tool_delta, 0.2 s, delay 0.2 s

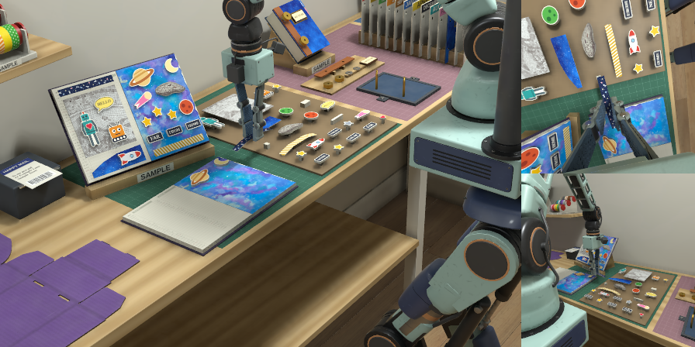R -54 838 1689, 2 100 -1, 78 -2 -62, 15. Base. Camera 917, -2 49 87, 100 4 0

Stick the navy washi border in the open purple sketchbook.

R400482499501500499495 B500500500
